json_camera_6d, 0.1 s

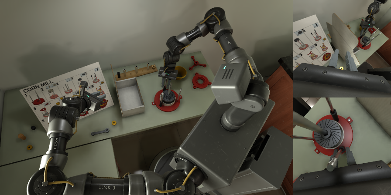R 120 -75 1268, -11 76 65, -97 -23 10, 23. L -224 -11 969, 36 -26 90, 87 43 -22, 23. Base. Camera 1128, 2 -50 -87
{"right": {"position": [0.120, -0.075, 1.268], "rotation": [-0.224, 0.616, -0.756, -0.969, -0.226, 0.103], "gripper": 0.023}, "left": {"position": [-0.224, -0.011, 0.969], "rotation": [0.330, -0.863, -0.383, 0.874, 0.432, -0.222], "gripper": 0.023}, "base": [0.000, 0.000, 0.000]}

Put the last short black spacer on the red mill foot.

{"right": {"position": [0.118, -0.106, 1.237], "rotation": [-0.247, 0.603, -0.759, -0.962, -0.247, 0.117], "gripper": 0.032}, "left": {"position": [-0.224, -0.012, 0.969], "rotation": [0.330, -0.863, -0.383, 0.874, 0.433, -0.222], "gripper": 0.023}, "base": [0.000, 0.000, 0.001]}
